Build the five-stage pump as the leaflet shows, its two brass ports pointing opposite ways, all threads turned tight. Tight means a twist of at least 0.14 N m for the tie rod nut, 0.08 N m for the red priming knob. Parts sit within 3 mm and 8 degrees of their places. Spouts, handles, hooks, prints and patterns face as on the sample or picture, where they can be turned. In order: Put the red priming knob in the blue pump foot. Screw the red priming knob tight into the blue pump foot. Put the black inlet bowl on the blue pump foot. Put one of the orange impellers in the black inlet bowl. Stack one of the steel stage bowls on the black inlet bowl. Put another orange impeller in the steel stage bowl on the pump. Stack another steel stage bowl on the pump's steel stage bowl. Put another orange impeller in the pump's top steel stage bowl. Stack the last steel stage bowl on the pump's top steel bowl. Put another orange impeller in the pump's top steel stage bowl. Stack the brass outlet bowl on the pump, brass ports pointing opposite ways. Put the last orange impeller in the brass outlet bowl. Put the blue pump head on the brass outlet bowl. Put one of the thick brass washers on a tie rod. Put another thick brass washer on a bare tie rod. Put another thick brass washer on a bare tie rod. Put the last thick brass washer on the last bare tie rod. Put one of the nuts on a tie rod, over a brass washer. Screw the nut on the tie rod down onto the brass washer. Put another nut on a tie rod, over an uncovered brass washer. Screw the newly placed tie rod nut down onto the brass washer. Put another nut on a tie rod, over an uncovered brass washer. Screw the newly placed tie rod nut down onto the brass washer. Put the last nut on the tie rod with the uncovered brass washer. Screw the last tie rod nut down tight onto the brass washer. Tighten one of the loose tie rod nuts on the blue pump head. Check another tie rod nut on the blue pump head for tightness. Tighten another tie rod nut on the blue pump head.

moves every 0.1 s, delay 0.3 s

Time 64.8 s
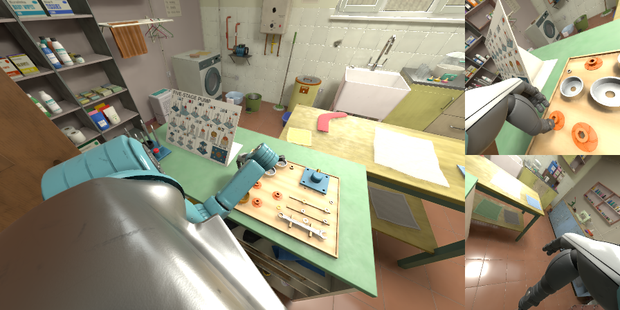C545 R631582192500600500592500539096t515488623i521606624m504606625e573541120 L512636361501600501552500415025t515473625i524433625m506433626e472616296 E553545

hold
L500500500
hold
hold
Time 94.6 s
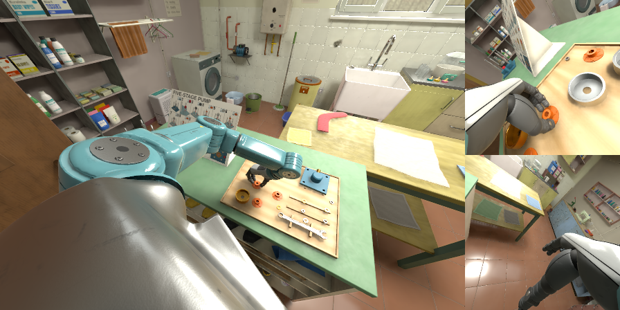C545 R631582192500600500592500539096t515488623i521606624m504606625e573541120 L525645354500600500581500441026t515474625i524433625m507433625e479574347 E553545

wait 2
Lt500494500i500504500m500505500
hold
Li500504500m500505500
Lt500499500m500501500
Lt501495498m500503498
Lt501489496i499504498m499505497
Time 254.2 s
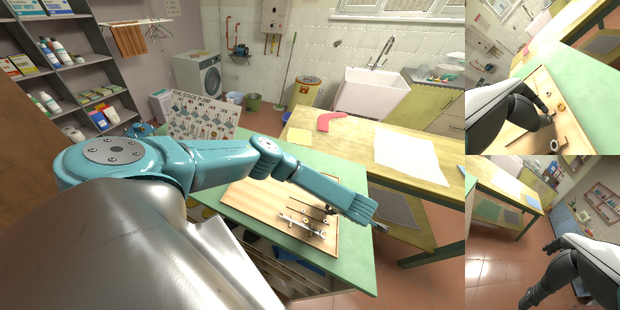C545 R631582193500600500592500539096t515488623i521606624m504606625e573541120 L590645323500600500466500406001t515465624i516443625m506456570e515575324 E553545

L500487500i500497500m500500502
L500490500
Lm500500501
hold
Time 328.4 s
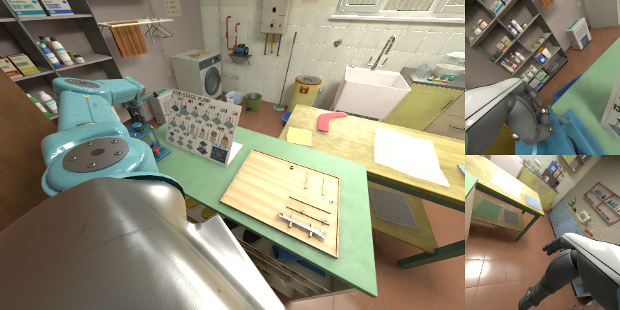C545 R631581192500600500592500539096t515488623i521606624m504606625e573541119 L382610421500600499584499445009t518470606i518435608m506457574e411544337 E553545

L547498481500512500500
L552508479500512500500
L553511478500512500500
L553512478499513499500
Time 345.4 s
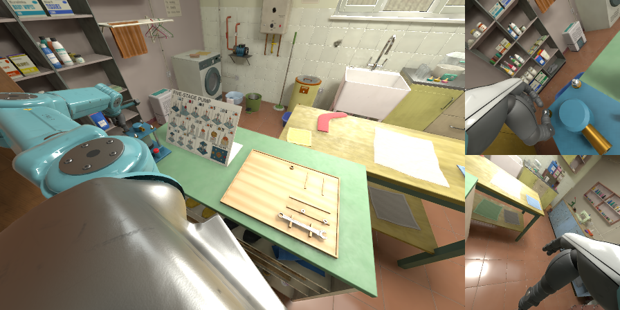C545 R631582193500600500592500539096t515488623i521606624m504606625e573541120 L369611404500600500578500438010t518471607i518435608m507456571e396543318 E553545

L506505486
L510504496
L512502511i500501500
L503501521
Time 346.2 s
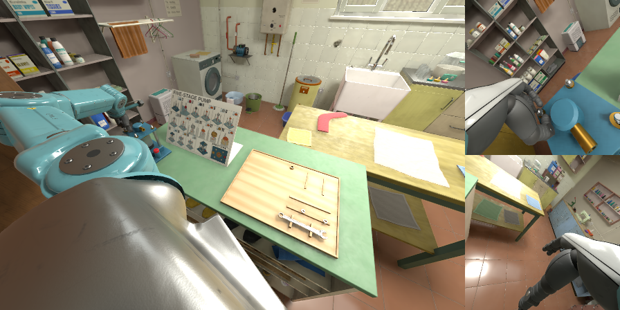C545 R631582192500600500592500539096t515488623i521606624m504606625e573541119 L371612406500600500578500438010t518471607i518435608m507457574e397544319 E553545

L510500481t497497498
L520500497
L517500512
L503500520i500501500e510508518
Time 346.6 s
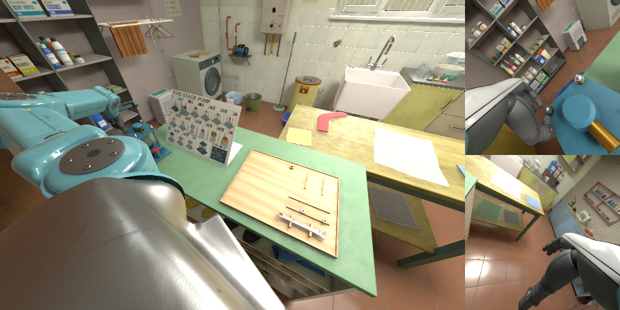C545 R631582193500600500592500539096t515488623i521606624m504606625e573541120 L368612402500600500578500438010t518471607i518436607m507457574e396543318 E553545

L489501520
L480500503
L484499488
L497499479t499499500
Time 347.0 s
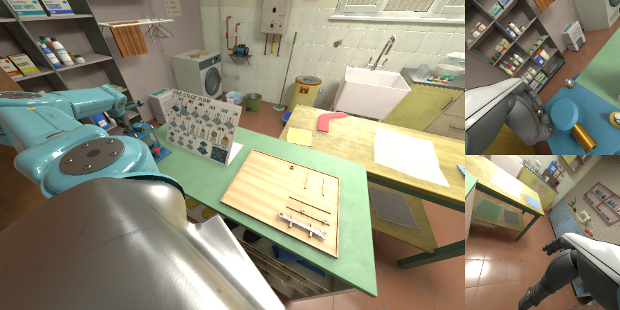C545 R631582192500600500592500539096t515488623i521606624m504606625e573541119 L371612406500600500578500438009t517470606i517435608m507457574e397543319 E553545

L509500480t496498500
L519501497t498499500
L517500512
L503500520
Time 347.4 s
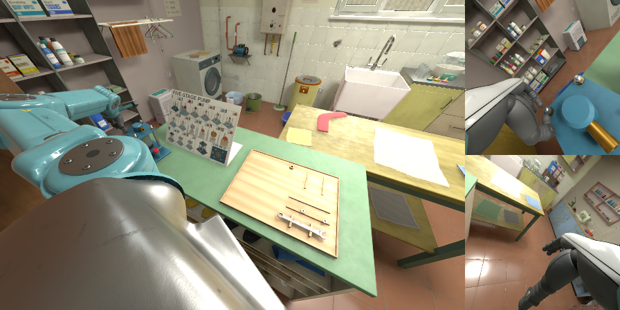C545 R631581193500600500592500539096t515488623i521606624m504606625e573541120 L368612402500600500578500438010t518471606i518435608m507457574e396544318 E553545

L489501519
L480500503
L483500488
L496500479t499499499
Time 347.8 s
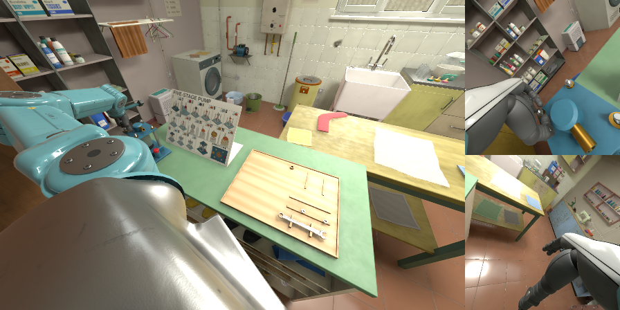C545 R631581192500600500592500539096t515488623i521606624m504606625e573541119 L371612406500600500578500438009t517470607i517435608m507457574e397543319 E553545

L509500480
L520500497t499498499
L517500512t500499500
L503500520
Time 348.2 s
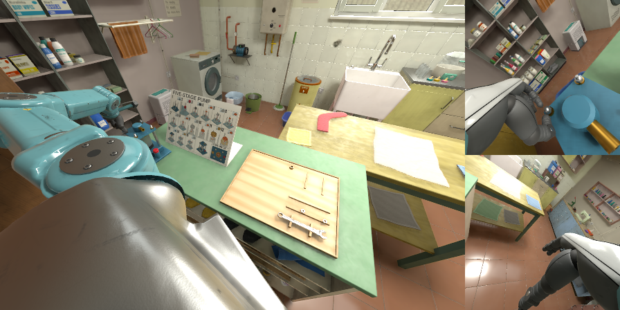C545 R631582193500600500592500539096t515488623i521606624m504606625e573541120 L368612402500600500578500438010t518471607i517435608m507457574e396543318 E553545

L489500519
L480500503
L483500488
L496500479
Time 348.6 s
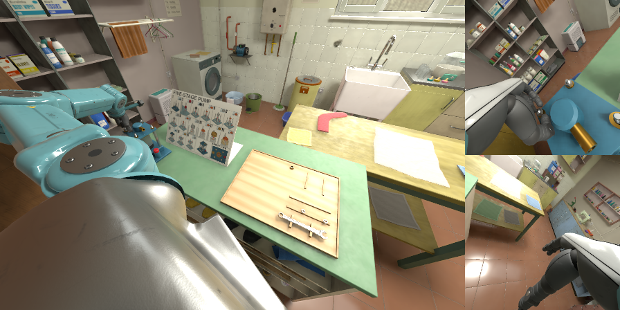C545 R631581192500600500592500539096t515488623i521606624m504606625e573541119 L371612406500600500578500438009t517470606i517435608m507457574e397543320 E553545

L509500480t496498499e488497479
L519501497
L517500512
L503500520
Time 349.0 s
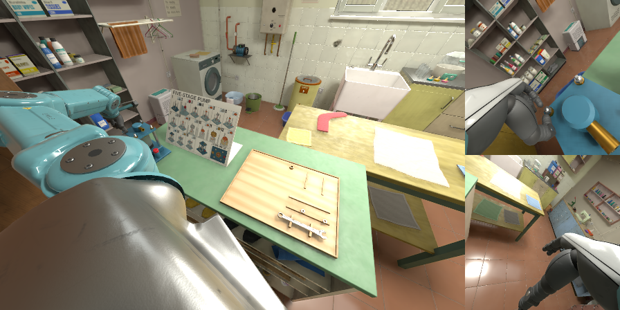C545 R631582193500600500592500539096t515488623i521606624m504606625e573541120 L368612402500600500578500438010t518471607i517435608m507457574e396543318 E553545

L489500519t501500500
L480500503
L483500488
L496500479
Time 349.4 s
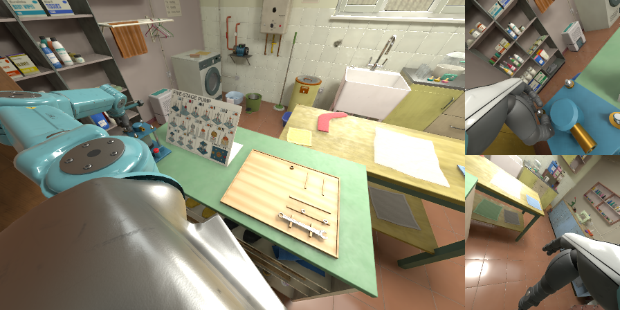C545 R631581192500600500592500539096t515488623i521606624m504606625e573541119 L371612406500600500578500438010t517471606i517435608m507457574e397543319 E553545

L509500479t495497499
L519500496
L517500512
L503501520
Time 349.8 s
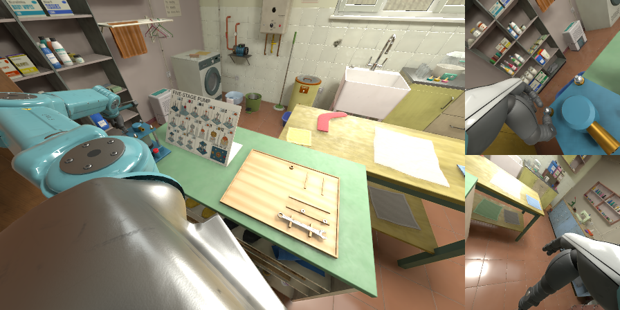C545 R631581193500600500592500539096t515488623i521606624m504606625e573541120 L368612402500600500578500438010t519472607i517435608m507457574e396543318 E553545

L489501519t501500500
L480500503
L482499489
L486500486t498499500
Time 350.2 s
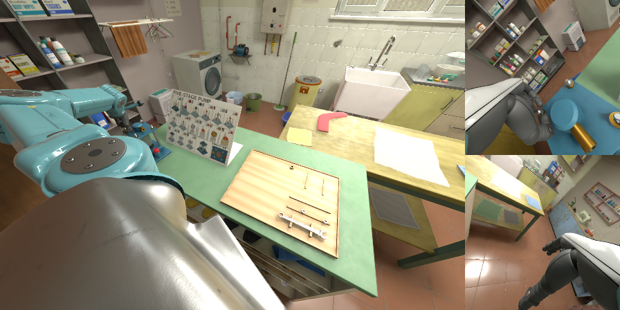C545 R631581192500600500592500539096t515488623i521606624m504606625e573541119 L371612406500600499578500438009t517470606i517435608m507457574e397543320 E553545

Lt494498499
Lt494496498
Lt497496498
Lt500499500
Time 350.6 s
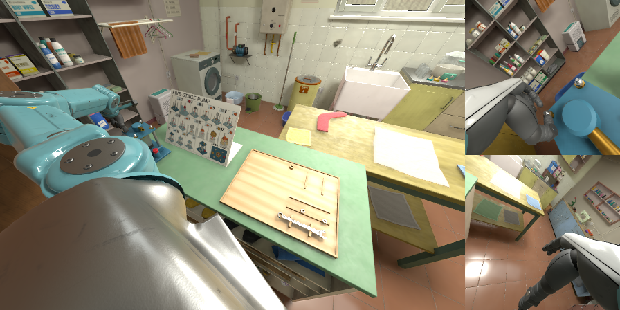C545 R631582193500600500592500539096t515488623i521606624m504606625e572541120 L366612404500600500578500438012t520474608i517435608m507457574e396543320 E553545

hold
hold
L500499500t501501500
hold
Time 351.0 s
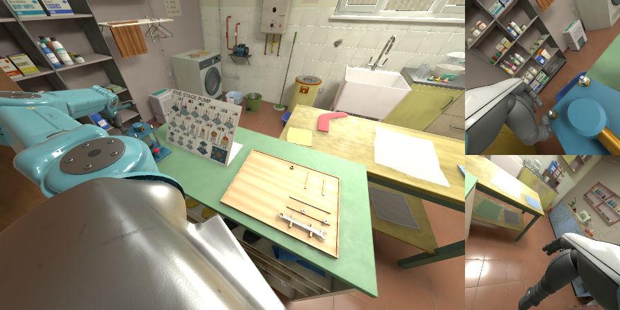C545 R631581192500600500592500539096t515488623i521606624m504606625e573541119 L365612404500600500578500438009t516470606i517435608m507457574e396543319 E553545

L501500500
hold
hold
L511500493
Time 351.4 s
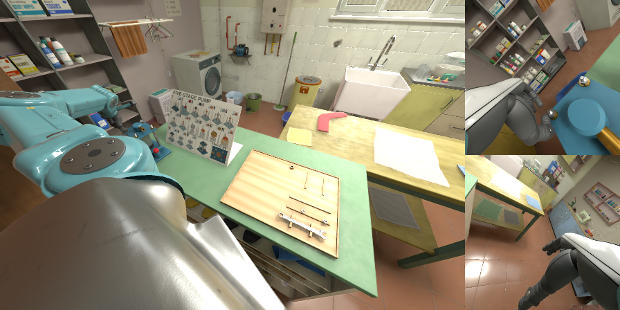C545 R631581192500600500592500539096t515488623i521606624m504606625e573541120 L365612404500600500578500438010t517471606i517435608m507457574e396543319 E553545

L521500488t501500500
L522499497
L515500511
L503501521
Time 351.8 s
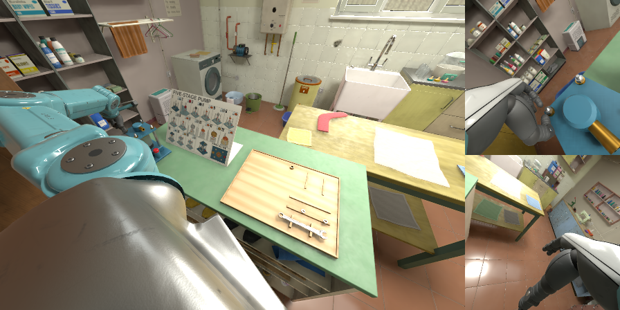C545 R631581192500600500592500539096t515488623i521606624m504606625e573541119 L368612402500600500578500438010t517471606i517435608m507457574e396542318 E553545

L489501519i501505498
L480500503
L483499488t499500500i500501500
L498500480e488498479
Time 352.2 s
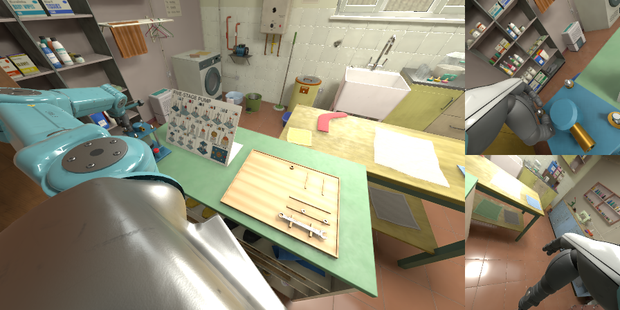C545 R631581192500600500592500539096t515488623i521606624m504606625e573541119 L371612406500600500578500438010t518471606i517435608m507457574e397542320 E553545

L510500480i500499500
L520500497
L516500512
L504501521
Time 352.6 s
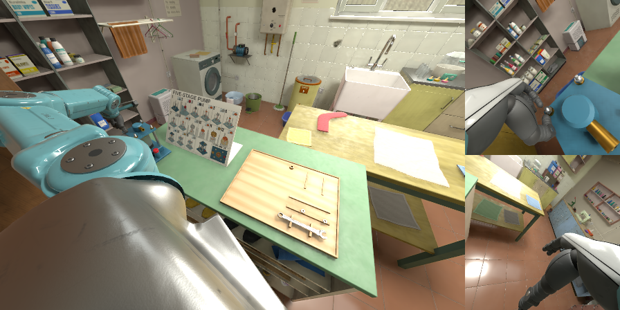C545 R631581193500600500592500539096t515488623i521606624m504606625e573542120 L368612402500600500578500438010t518472607i518436608m507457574e396542318 E553545

L490501520i501505499
L480500504
L483499488i500501500
L497500479
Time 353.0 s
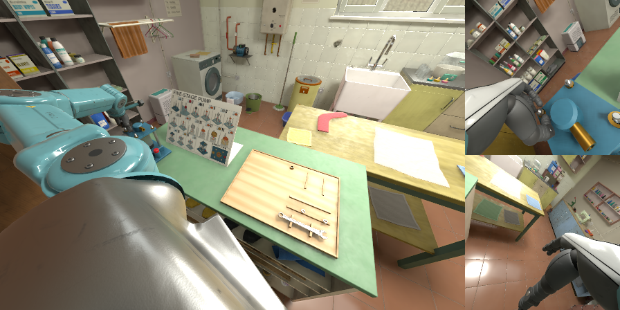C545 R631582192500600500592500539096t515488623i521606624m504606625e573541119 L371612406500600500578500438010t517471606i518434608m507457574e397542319 E553545

L510500480t497497499
L520500497
L517500512
L504501521
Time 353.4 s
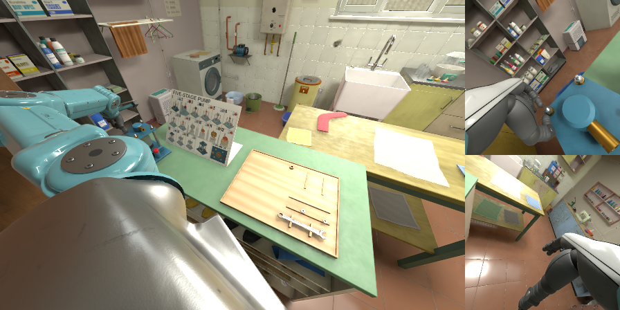C545 R631582193500600500592500539096t515488623i521606624m504606625e573541120 L368612402500600500578500438010t518472607i518436608m507457574e396542318 E553545

L490501521
L480500504
L484500488
L497500479
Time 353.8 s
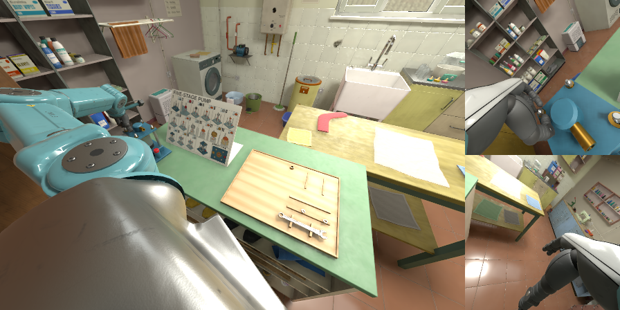C545 R631582192500600500592500539096t515488623i521606624m504606625e573541119 L371612406500600500578500438010t517471606i517435608m507457574e397542320 E553545

L509500479
L520500496e496500493
L517500512e505504509
L504501522
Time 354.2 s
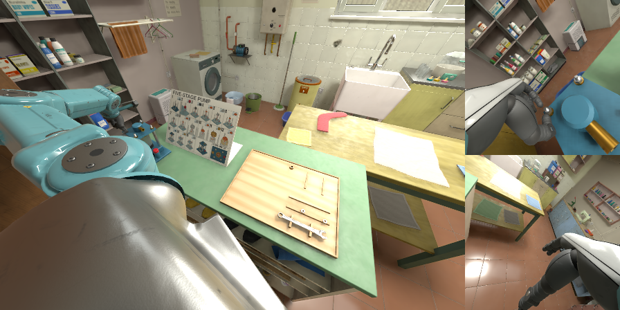C545 R631582193500600500592500539096t515488623i521606624m504606625e573541120 L368612402500600500578500438010t518471606i518435608m507457574e396542318 E553545

L491501522
L481501504
L484500487
L497500478
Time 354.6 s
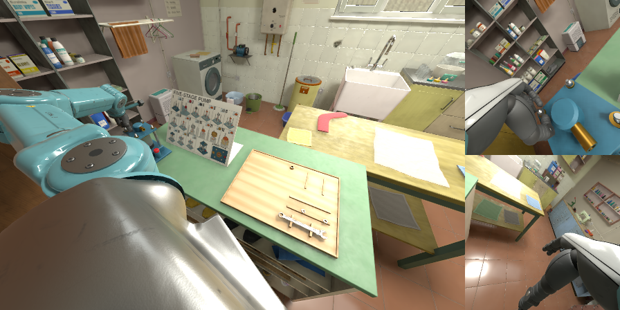C545 R631582192500600500592500539096t515488623i521606624m504606625e573541120 L371612406500600500578500438010t517471606i517435608m507457574e397542320 E553545

L509500478t494501500
L517499494
L516499512t499501500
L504501522
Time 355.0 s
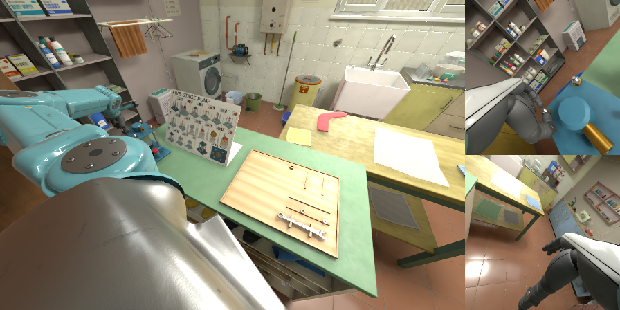C545 R631581192500600499592500539096t515488623i521606624m504606625e573541119 L368612402500600499578500438008t519470606i518435608m507457574e396542318 E553545

L494501525
L482501506
L483499489
L495499485
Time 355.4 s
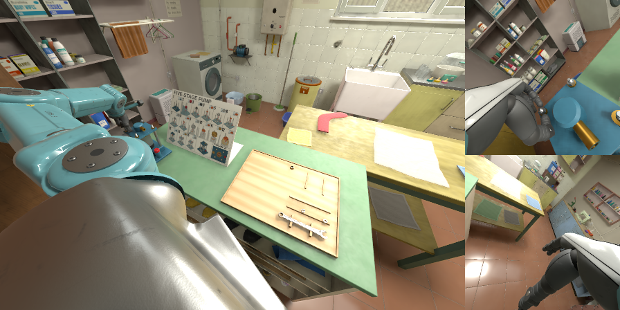C545 R631582193500600500592500539096t515488623i521606624m504606625e573541120 L371612406500600500578500438010t517471606i518435608m507457574e397542320 E553545

L506501490t495499500
L508500496t495499500
L507500500t499500500
hold
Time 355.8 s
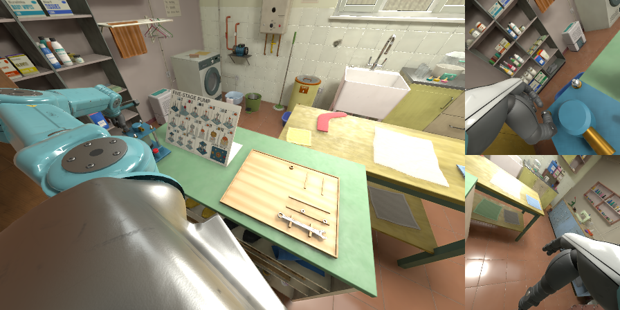C545 R631582193500600500592500539096t515488623i521606624m504606625e573541119 L368612404500600499578500438010t519471606i518435608m507457574e397542320 E553545

L500500500
hold
hold
hold
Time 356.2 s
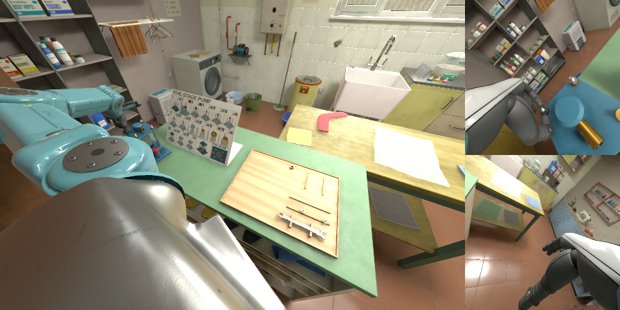C545 R631582193500600500592500539096t515488623i521606624m504606625e573541120 L370612404500600500578500438009t517471606i518435608m507457574e396541319 E553545

hold
hold
L499501500
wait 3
L501500493
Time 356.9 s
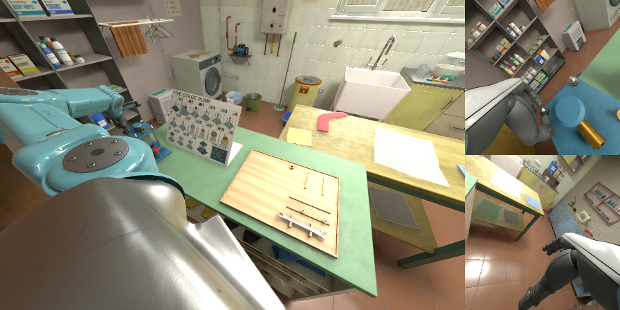C545 R631582193500600500592500539096t515488623i521606624m504606625e573541120 L370612404500600500578500438010t517471606i518435608m507457574e396541319 E553545

L503500488
L508500497
L512500511
L503500521
L492501524
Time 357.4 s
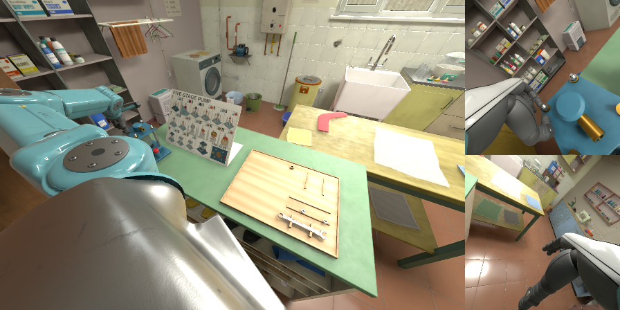C545 R631581193500600500592500539096t515488623i521606624m504606625e573541119 L370612401500600500578500438010t517471606i517434608m507457574e395541316 E553545

L481502506i500502499
L484500488i500501500
L497499478e487499478
L509500478i500499500e488495480
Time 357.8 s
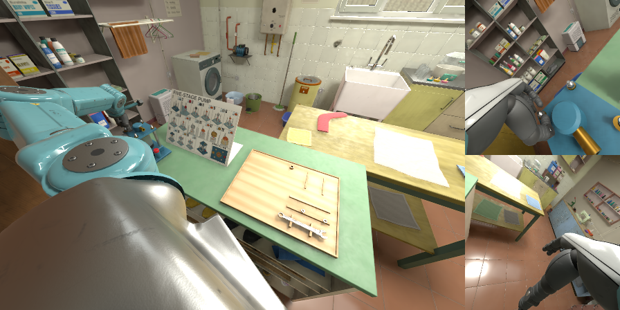C545 R631582192500600500592500539096t515488623i521606624m504606625e573541119 L370612407500600499578500438010t517471606i518435608m507457574e398542322 E553545

L519500496t497499500e497495495
L517500512t499500500e506500511
L503501521i500501500e510507517
L492501524
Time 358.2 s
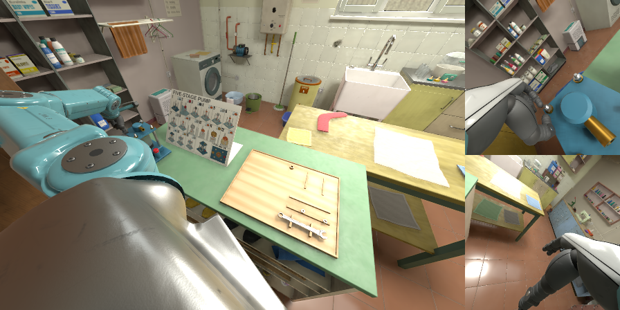C545 R631581193500600500592500539096t515488623i521606624m504606625e573541120 L369612401500600500578500438009t518471607i518436608m507457574e395541316 E553545

L480501505
L483500489
L495499486t499499500
L505501490t495498499
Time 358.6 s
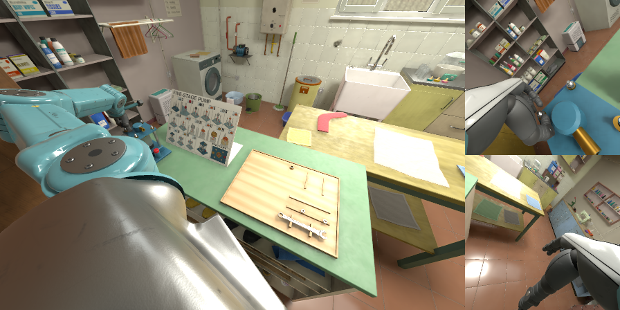C545 R631582192500600500592500539096t515488623i521606624m504606625e573541119 L370612407500600500578500438010t517471607i517435608m507457574e398543322 E553545

L507500495t495498499
L506500499
Lt501500500
Lt501500500
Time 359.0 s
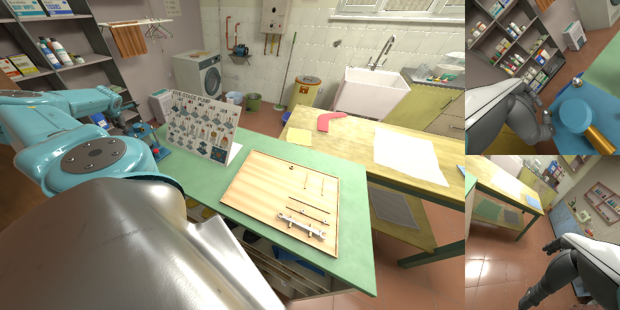C545 R631582193500600500592500539096t515488623i521606624m504606625e573541120 L369612404500600500578500438010t518471607i517435608m507457574e397543319 E553545

hold
hold
hold
L503492499500501500500
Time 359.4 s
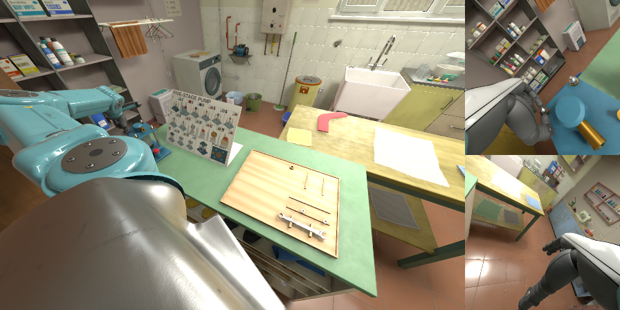C545 R631582193500600500592500539096t515488623i521606624m504606625e573541120 L370612404500600500578500438009t517470606i517435608m507457574e396542319 E553545

L507484498500502500500
L510475497500502500500
L512472497500502500500
L510475497500502500500
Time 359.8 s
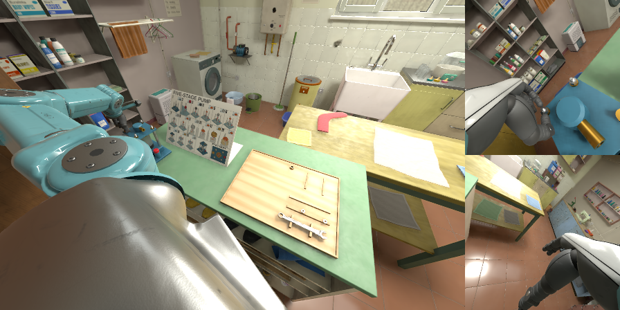C545 R631582193500600500592500539096t515488623i521606624m504606625e573541119 L371610404500600500578500437009t518470606i517435608m507457574e396542318 E553545

L508482498500502500500
L504491498
hold
L500500500
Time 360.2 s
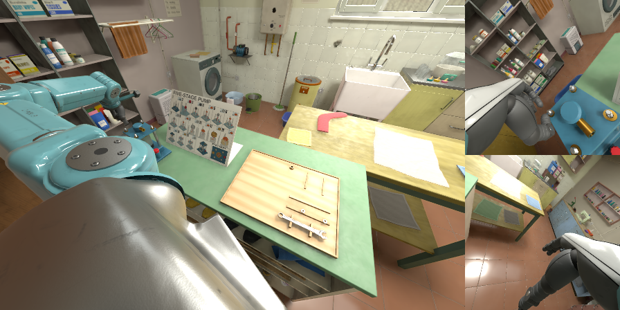C545 R631582193500600500592500539096t515488623i521606624m504606625e573541120 L375600402500600500576500435009t518470606i517435608m507457574e394538314 E553545

hold
Lt500501500
Lt500503505i499496506
Lt500514514i497484515
Lt499529518i497469517
Lt498536512i499465509
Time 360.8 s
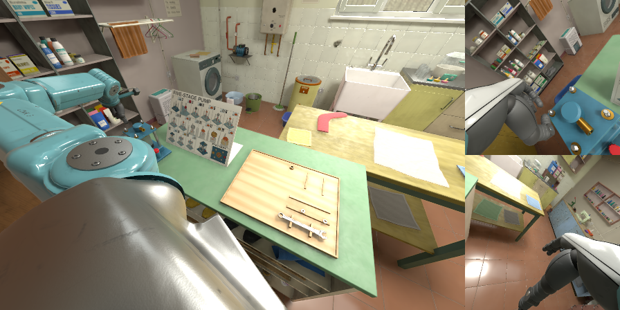C545 R631582193500600500592500539096t515488623i521606624m504606625e573541120 L376598402500600500575500434009t517470606i517435608m507457574e394537313 E553545

Lt499529504
Lt498516499i501489498
hold
hold
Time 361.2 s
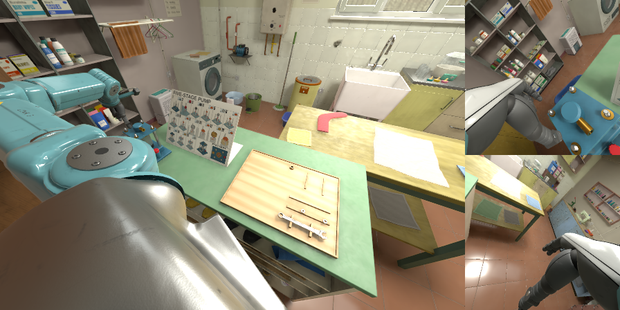C545 R631582193500600500592500539096t515488623i521606624m504606625e573541120 L376598402500600500575500434058t516502625i514400625m507457574e394537313 E553545

L508494497500502500500t500497501i500502501
L518489494500504500500t500492501i500508501
L533494488500507500500t500489501i500512501
L545503484500510499500t500488500i500512500
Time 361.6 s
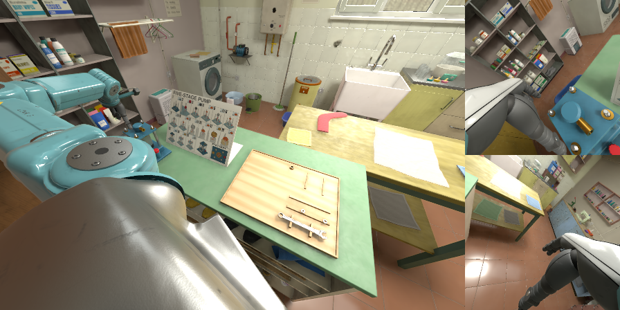C545 R631582193500600500592500539096t515488623i521606624m504606625e573541120 L376598402500600500575500434070t515512623i515395624m507457574e394537313 E553545

L551509481499511499500t500489500i500512500
L553511481499512500500t500488500i500513500
L554511481500512500500t500486500i500513500e498502494
L553510481500512499500t500487500i500512500e500504499
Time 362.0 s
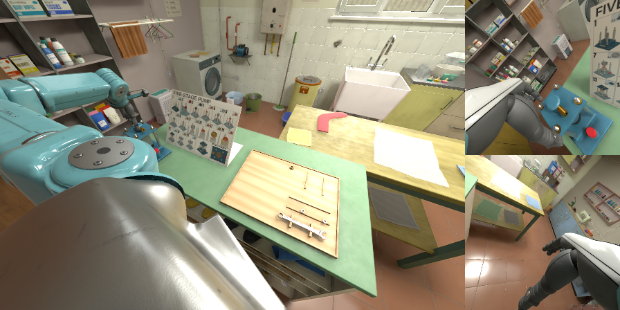C545 R631582193500600500592500539096t515488623i521606624m504606625e573541120 L391597397500600500567500426051t515499624i515409625m507457574e392535308 E553545

L553510481499511499500t500489500i500512500e501503503
L553510481499511499500t500491500i500512500e503502508
L553510482500512500500t500491500i500507500e504503511
L553510482500512500500t500491500i500505500e505504514
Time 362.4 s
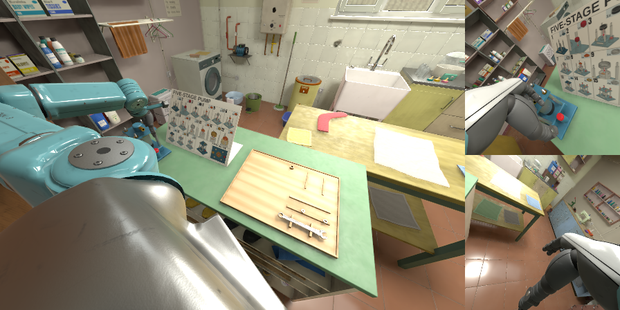C545 R631581193500600500592500539096t515488623i521606624m504606625e573541120 L414601388500600500553500415029t515484624i515424625m507457574e391534306 E553545

L553510481500512499500t500500499e508505518
L553510480499512499500t501496499i501508499m500500499e509504521
L552510480499512500500t500497500i500502500m500500501e513506526
L552511480500511500500t500496500i500502500m500499500e515507529
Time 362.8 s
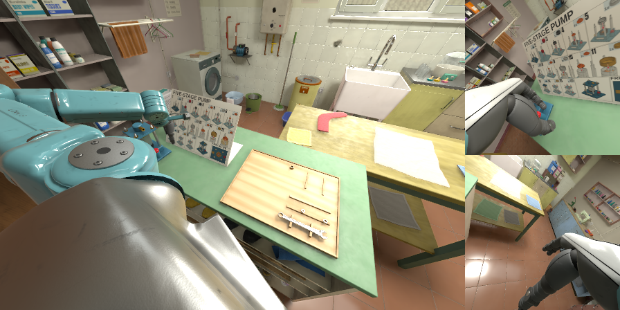C545 R631581192500600500592500539096t515488623i521606624m504606625e573541120 L436605381499600500538500408014t515474625i515433625m507457574e392535310 E553545

L552510480500511499500t500501500i500498500m500499501e521508532
L552510480500512500500t499500500i500501500e524510534
L552510480499512500500t500499500i500499500
L553510479499512500500
